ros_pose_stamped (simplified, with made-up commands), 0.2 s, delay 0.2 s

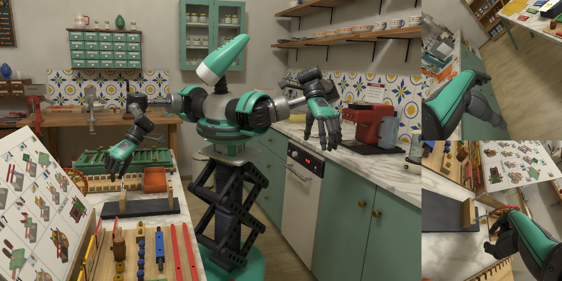R 619 17 957, 20 -23 -95, 92 37 11, 11, tips 16 28 123, 16 65 124, 6 44 74, -10 40 65, -21 39 59. L 235 567 1130, 1 0 -100, -57 -82 -1, 96, tips 15 12 123, 21 -106 124, 4 -106 125, -13 -107 122, -28 -104 102. Base. Camera 1112 962 1366, -70 -67 -25, -70 72 2
right_pose: {position: {x: 0.6191, y: 0.0172, z: 0.9567}, orientation: {x: 0.561, y: 0.813, z: -0.037, w: 0.149}}
right_gripper: {position: 0.0112}
right_thumb: {thumb_x: 0.0157, thumb_y: 0.0280, thumb_z: 0.1234}
right_index: {index_x: 0.0162, index_y: 0.0647, index_z: 0.1245}
right_middle: {middle_x: 0.0061, middle_y: 0.0438, middle_z: 0.0735}
right_ring: {ring_x: -0.0099, ring_y: 0.0401, ring_z: 0.0654}
right_little: {little_x: -0.0210, little_y: 0.0393, little_z: 0.0587}
left_pose: {position: {x: 0.2351, y: 0.5674, z: 1.1299}, orientation: {x: -0.955, y: 0.297, z: -0.006, w: 0.001}}
left_gripper: {position: 0.0960}
left_thumb: {thumb_x: 0.0151, thumb_y: 0.0120, thumb_z: 0.1231}
left_index: {index_x: 0.0211, index_y: -0.1057, index_z: 0.1242}
left_middle: {middle_x: 0.0040, middle_y: -0.1063, middle_z: 0.1253}
left_ring: {ring_x: -0.0125, ring_y: -0.1069, ring_z: 0.1216}
left_little: {little_x: -0.0282, little_y: -0.1044, little_z: 0.1022}
base: {forward: 0.0000, left: 0.0000, turn_left: 0.000}

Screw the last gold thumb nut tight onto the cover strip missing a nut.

right_pose: {position: {x: 0.6617, y: 0.0236, z: 0.9380}, orientation: {x: 0.431, y: 0.880, z: -0.043, w: 0.195}}
right_gripper: {position: 0.0187}
right_thumb: {thumb_x: 0.0153, thumb_y: 0.0230, thumb_z: 0.1241}
right_index: {index_x: 0.0153, index_y: 0.0699, index_z: 0.1253}
right_middle: {middle_x: 0.0060, middle_y: 0.0439, middle_z: 0.0747}
right_ring: {ring_x: -0.0100, ring_y: 0.0401, ring_z: 0.0657}
right_little: {little_x: -0.0211, little_y: 0.0393, little_z: 0.0596}
left_pose: {position: {x: 0.2352, y: 0.5674, z: 1.1298}, orientation: {x: -0.955, y: 0.297, z: -0.006, w: 0.001}}
base: {forward: 0.0002, left: 0.0001, turn_left: 0.001}
